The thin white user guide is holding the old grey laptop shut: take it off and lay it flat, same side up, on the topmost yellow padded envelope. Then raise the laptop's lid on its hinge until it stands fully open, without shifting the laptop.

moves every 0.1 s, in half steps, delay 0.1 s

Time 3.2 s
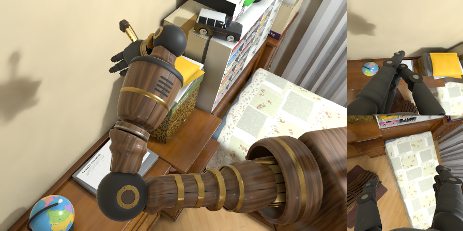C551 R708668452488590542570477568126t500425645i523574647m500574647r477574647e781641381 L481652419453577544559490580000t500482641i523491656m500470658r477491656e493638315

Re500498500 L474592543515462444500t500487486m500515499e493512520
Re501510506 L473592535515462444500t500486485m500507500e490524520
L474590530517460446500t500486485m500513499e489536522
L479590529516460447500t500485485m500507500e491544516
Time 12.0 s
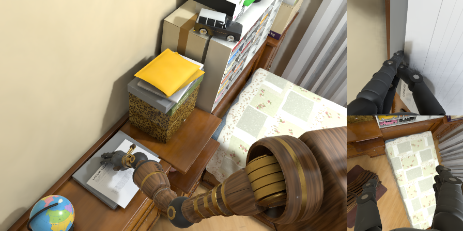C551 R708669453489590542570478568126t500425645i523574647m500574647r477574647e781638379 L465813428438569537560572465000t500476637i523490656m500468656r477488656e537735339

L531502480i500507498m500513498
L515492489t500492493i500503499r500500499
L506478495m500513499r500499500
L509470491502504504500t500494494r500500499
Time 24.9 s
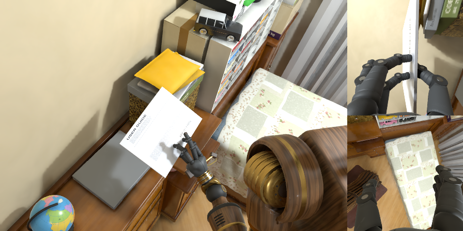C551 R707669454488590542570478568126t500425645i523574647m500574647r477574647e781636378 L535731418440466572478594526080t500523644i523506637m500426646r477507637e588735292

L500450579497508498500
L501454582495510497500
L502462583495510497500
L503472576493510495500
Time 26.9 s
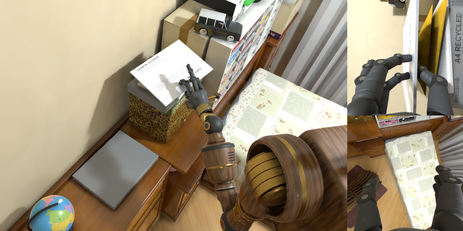C551 R707669453489590542570477568126t500425645i523574647m500574647r477574647e781637379 L539713474461498592499600501080t500523644i523506637m500425646r477507637e580746343

L511518525485510494500
L510522517488508496500
L507522507492506497500
L503518500494504498500
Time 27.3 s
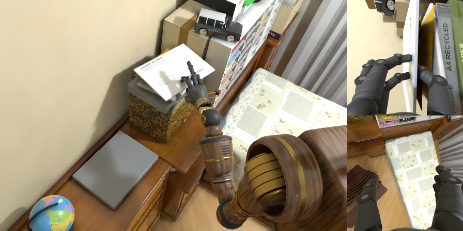C551 R708669453489590542570478568126t500425645i523574647m500574647r477574647e781637379 L541717479466508594502600492080t500523644i523506637m500425646r477507637e579745347

L500512497496502499500
L498508499498500499500
hold
hold
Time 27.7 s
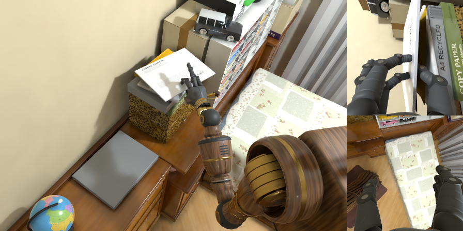C551 R707669453488590542570478568126t500425645i523574647m500574647r477574647e781640380 L541720479467511594503599489080t500523644i523506637m500425646r477506637e579745347

hold
hold
hold
hold
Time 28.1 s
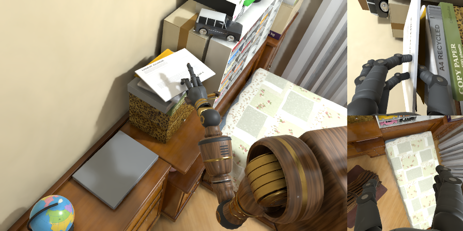C551 R707669453489590542570477568126t500425645i523574647m500574647r477574647e781640380 L542720479467511594503599490080t500523644i523506637m500425646r477506637e579745346

Lt500494497i500493506r500493506
Lt500521499i500489507r500488507
Li500485508r500484508
Lt500523499i500485507r500484507
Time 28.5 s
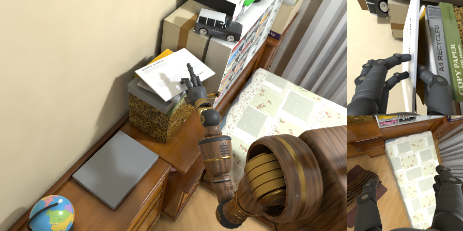C551 R708669452489590542570478568126t500425645i523574647m500574647r477574647e781639380 L542720479467511594503599490090t500533644i523497643m500425646r477497643e579745346

L497502500498500499500t500509500i500493505r500493505
L496504502t500498501i500499502r500499502
Lt500494501r500503500
Lt500494501i500503499r500503499
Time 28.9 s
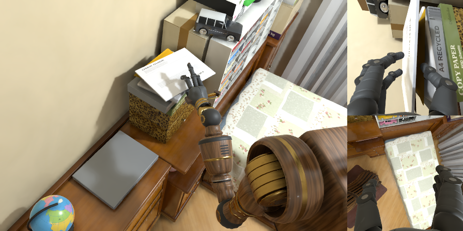C551 R708669453489590542570477568126t500425645i523574647m500574647r477574647e781635378 L542720479468512594504599489097t500540644i523490648m500425646r477490647e579745347

Lt500496501
hold
hold
hold
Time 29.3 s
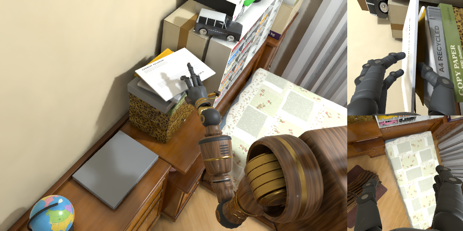C551 R708669454489590542570478568126t500425645i523574647m500574647r477574647e781635378 L542720480467512594504599489093t500536645i523492647m500425646r477491647e579745347

hold
hold
L502498501
L505498506
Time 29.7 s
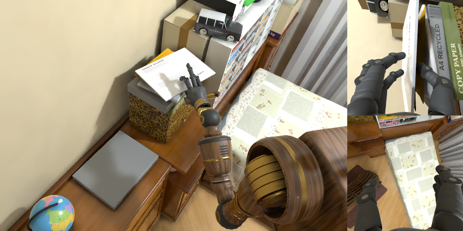C551 R707668453489590542570477568126t500425645i523574647m500574647r477574647e781639380 L541720478467511594504599489093t500536645i523492647m500425646r477491647e579745347

L507498507
hold
L497498493
L494498491
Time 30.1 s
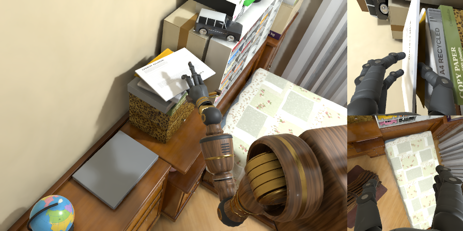C551 R708669454488590542570478568126t500425645i523574647m500574647r477574647e781639380 L543719481468512594503599489093t500536645i523492647m500425646r477491647e580745348

hold
L497498493
L498500499
L500502500
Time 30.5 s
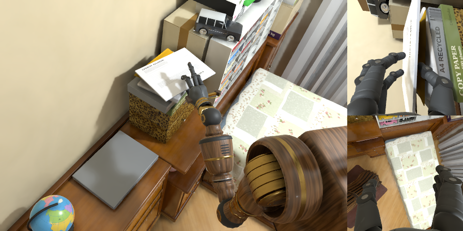C551 R707669453489590542570477568126t500425645i523574647m500574647r477574647e780635378 L542719479467512594504599489093t500536645i523492647m500425646r477491647e579745347

L506500495498504499500
L518500488498508499500
R500500497 L527500483496510499500
L532500476494512498500
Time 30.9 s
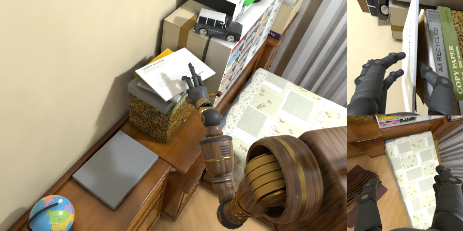C551 R708669453489590542570478568126t500425645i523574647m500574647r477574647e781640380 L546719478472514595504599487093t500536645i523492647m500425646r477491647e581745345

L533498472494512498500
L528498471496512499500
L521500478497510498500
L513502485497506498500
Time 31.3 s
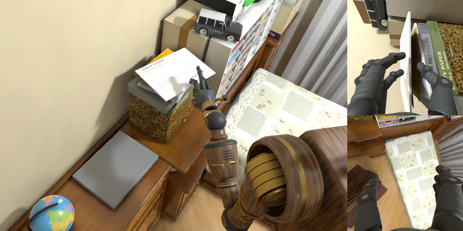C551 R708669453489590542570477568126t500425645i523574647m500574647r477574647e781636378 L552719473479517596503599483093t500536645i523492647m500425646r477491647e583746341

hold
hold
L500498497
hold
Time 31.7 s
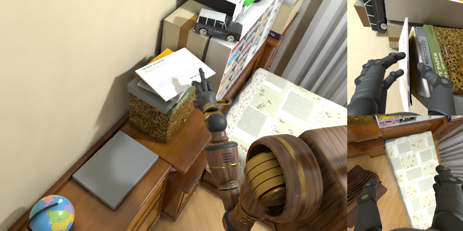C551 R707669453488590542570478568126t500425645i523574647m500574647r477574647e781637379 L554719471481519596504598482093t500536645i523492647m500425646r477491647e584746340

hold
hold
Lt500501500i500498500r500499500
Lt500508502i500482504r500484505
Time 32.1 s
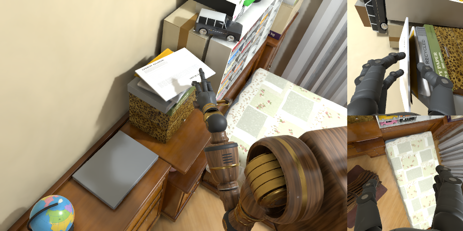C551 R707669453488590542570477568126t500425645i523574647m500574647r477574647e781637379 L553719471481518596504598482093t500536645i523492647m500425646r477491647e584746340

Lt500522504i500453505r500455506
Lt500532501i500421491r500425493
Lt500529499i500425480r500427482
Lt500522497
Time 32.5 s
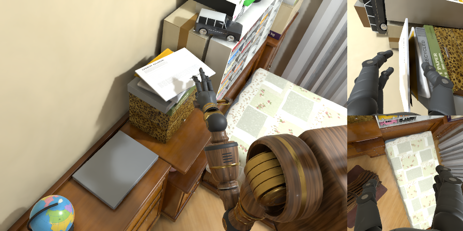C551 R708669452489590542570477568126t500425645i523574647m500574647r477574647e781637378 L554719471481518596504598482115t500558648i523434650m500425646r477438651e584746340

Li500477485r500477486
L496502502t500507498i500490492r500489492
Li500495496r500492493
L497500493502500501500t500496499m500506500
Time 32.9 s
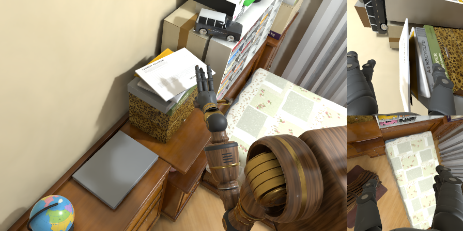C551 R708669454489590542570477568126t500425645i523574647m500574647r477574647e780634377 L554719472481519596504598482126t500574646i523399631m500425646r477401633e584746340

L497500483506500502500t500490499m500513500
R501498491 L496504478509498501500t500489499
R502500497 L497518476512496501500t500490499m500511499
L496538475512496504500t500492500m500511500
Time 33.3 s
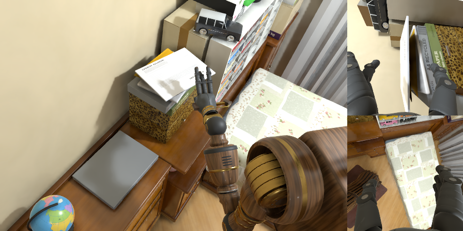C551 R707668452489590542570477568126t500425645i523574647m500574647r477574647e781637379 L553720468480514597503599487109t500564645i523397629m500438647r477402633e584746334

L494564467508494503500t500494500m500512500
R500500500 L494582457503492500500t500494500m500513500
L490594451497490498500t500494500m500512497
L488598452490488497500t500493500m500512492
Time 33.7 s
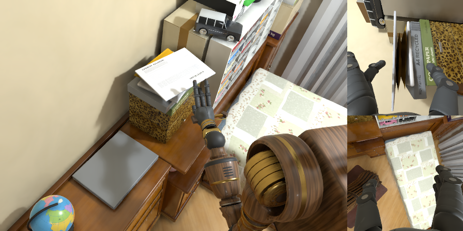C551 R708669454489590542570478568126t500425645i523574647m500574647r477574647e781640380 L551738460474511596503599490085t500556645i523397629m500454646r477402633e587745321

L486598454486486495500t500492500m500513486
L484596454483486493500t500491500m500512487
L478594455480486493500t500490496m500509491
L471592455479484492500t500490493m500503497
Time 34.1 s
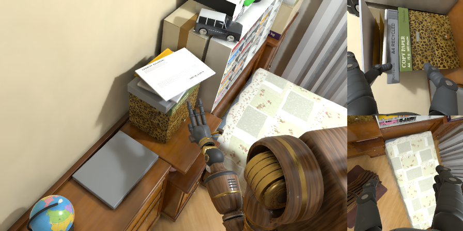C551 R708669453489590542570477568126t500425645i523574647m500574647r477574647e781635377 L548759450466523591508597478060t500548645i523397629m500470632r477402633e587743313

L465588446478482489500t500491490m500502499
R497498493 L460578439478480489500t500489487
R501498491 L454568438478480489500t500489490
L447562440479480488500t500491498i500501501m500510496r500497497
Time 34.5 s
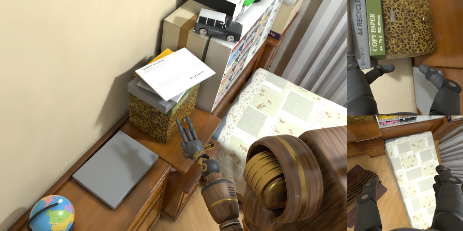C551 R707668452489590542570477568126t500425645i523574647m500574647r477574647e781636379 L539777437456540580520591465045t500534632i523397629m500471631r477402633e582742307

R500502503 L440554440479478488500t500504503i500500499m500501500r500496496
L432548437479478488500t500501498
L424544434480478486500t500500497
L421542431482478484500t500497496i500498498
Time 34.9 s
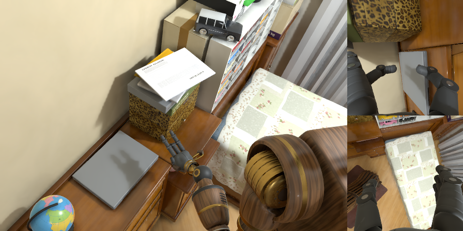C551 R708669453488590542570478568126t500425645i523574647m500574647r477574647e781637379 L524788424449556565535583456042t500532630i523401632m500473630r477402633e567739302

R497498493 L420544436480478483500t500499499m500504499
L423548445480478483500t500498499i500495495m500499500r500493494
L431554458481480482500i500496496
L440558470482482480500r500496496
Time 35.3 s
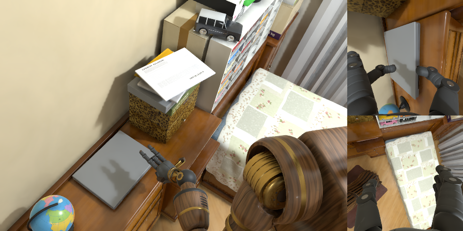C551 R707669453489590542570477568126t500425645i523574647m500574647r477574647e781638379 L507799411449571548552570452040t500530629i523401632m500473630r477399630e550734302

L451556480484484481500
R498498496 L462550488486486485500
L472542495489488487500
L481532499493490490500
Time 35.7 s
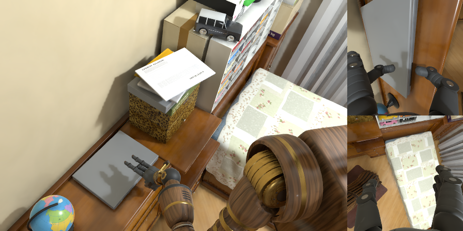C551 R707669453489590542570477568126t500425645i523574647m500574647r477574647e781638379 L499809408453580536564559451040t500530629i523401633m500472630r477398629e544735309

L490522503496494492500i500496496
L497516505498496496500
L497508505498498499500
L499502502
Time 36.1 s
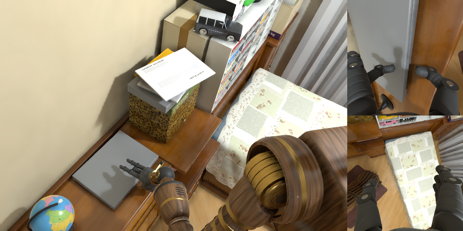C551 R707669453488590542570478568126t500425645i523574647m500574647r477574647e781639380 L497814409455584531569555453040t500530629i523402633m500472630r477398629e544736313

Li500496496
hold
hold
hold
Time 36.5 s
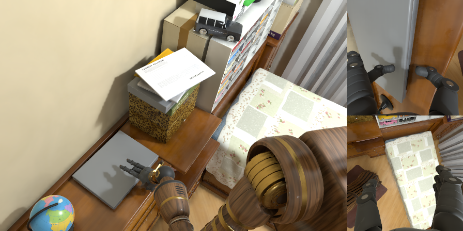C551 R708668452489590542570477568126t500425645i523574647m500574647r477574647e781639380 L497814408455584531569555453040t500530629i523402633m500472630r477398629e544736313

L496504502i500496496
L493504500
L492502497
Li500494494
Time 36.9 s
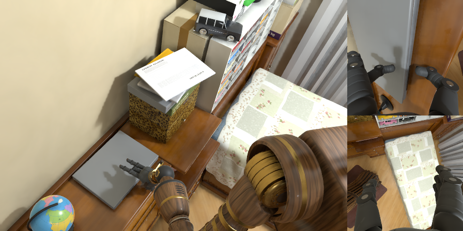C551 R708669453489590542570477568126t500425645i523574647m500574647r477574647e781635378 L497815409455584531569555453040t500530629i523402633m500472630r477398629e544736313

hold
hold
L498504503i500496496
L495506504
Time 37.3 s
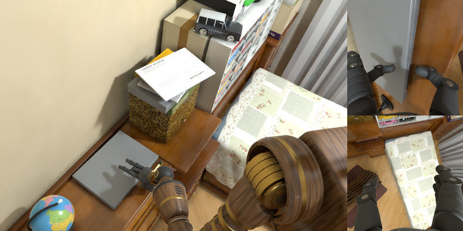C551 R708669453489590542570477568126t500425645i523574647m500574647r477574647e781635378 L496815409455584531569555453040t500530629i523401632m500472630r477398629e544736314

L490508503
L488508503
L487508505
L487506508i500496496
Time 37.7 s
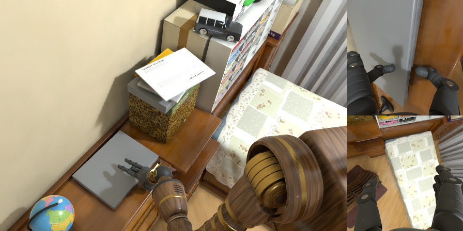C551 R707669453489590542570477568126t500425645i523574647m500574647r477574647e781635378 L494816410455584531569555453040t500530629i523402633m500472630r477398629e543736316

L487504508
L488502506
L492500501
L493500503i500496496
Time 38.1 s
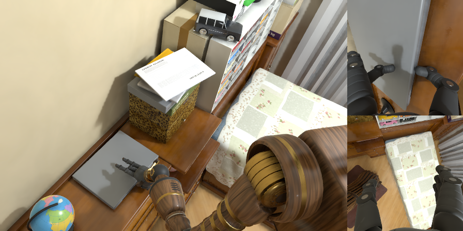C551 R707669454488590542570478568126t500425645i523574647m500574647r477574647e780635378 L492817411455584530569554453041t500530629i523402633m500472630r477398629e542736318

L495502504
L497502505
hold
Lt500497500i500496496
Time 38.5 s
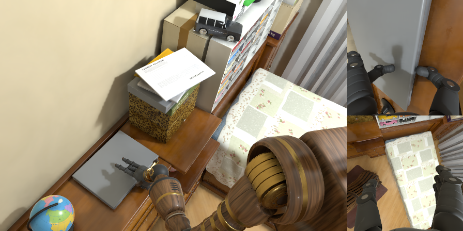C551 R708669453488590542570478568126t500425645i523574647m500574647r477574647e781639380 L492817412455584531569554452042t500532629i523402633m500472630r477398629e542736318

hold
L497496500
L497494500t500496500
L496494499t500495500i500496496
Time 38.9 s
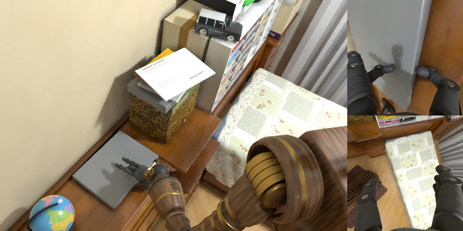C551 R708669453489590542570477568126t500425645i523574647m500574647r477574647e781636378 L492816412455584531569554453042t500532629i523402633m500472630r477398629e542736318

L494494501
L494490501
L494486501t500494499
L496484502t500493498i500496496
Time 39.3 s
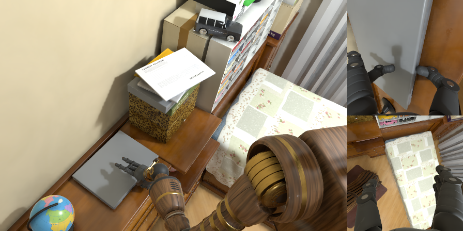C551 R707669453488590542570478568126t500425645i523574647m500574647r477574647e781636379 L491814412455584531569554453042t500531630i523403634m500472630r477398629e541736317

L496480502
L496474502
L498472503t500493497
L498472503t500493496i500496497
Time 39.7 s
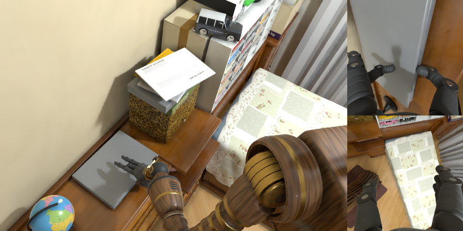C551 R707669453489590542570478568126t500425645i523574647m500574647r477574647e781638380 L491811412455584531569554453042t500531631i523403634m500472630r477398629e539734316

L498476503
L496484502
L496488502t500493496i500496496
L498492503
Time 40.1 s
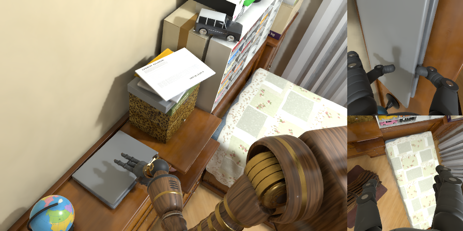C551 R707669453489590542570477568126t500425645i523574647m500574647r477574647e781639380 L491807412455584531569554453041t500530630i523400632m500472630r477398629e538733315

L498494503i500496497
Lt500494496
hold
Li500499499
